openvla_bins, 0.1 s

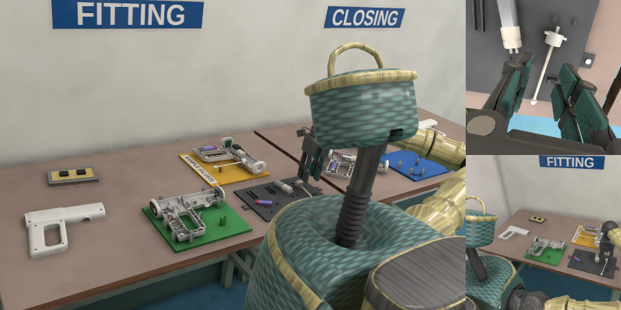R 259 64 1562, -14 87 48, 89 -10 44, 34. Camera 791, 12 -89 -44

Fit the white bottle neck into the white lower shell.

128 129 129 128 128 128 79
